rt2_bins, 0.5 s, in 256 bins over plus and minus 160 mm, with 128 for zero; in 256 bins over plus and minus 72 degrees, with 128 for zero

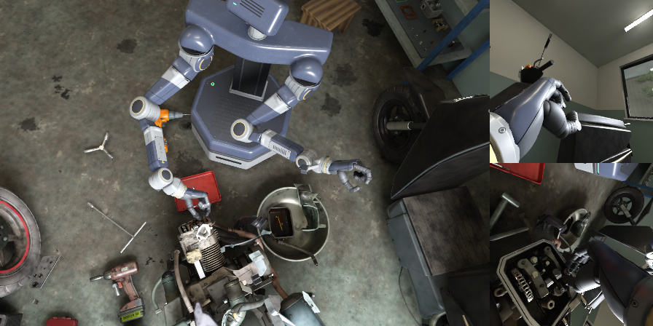R 618 -32 356, 70 57 -43, -72 56 -41, 16, tips 14 31 124, 24 62 125, 7 62 125, -10 40 66, -21 39 59. L 453 483 677, 66 75 4, 41 -32 -86, 12, tips 18 -28 106, 17 -66 108, 6 -43 74, -10 -40 66, -22 -39 60. Base. Camera 881 62 1641, -38 1 -92, -24 97 11

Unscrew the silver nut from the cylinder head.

0 127 128 127 197 199 104 211 128 128 128 128 128 128 128 128 128 128 128 128 128 128 128 128 128 128 128 128 128 221 128 128 128 128 128 128 128 128 128 128 128 128 128 128 128 128 128 128
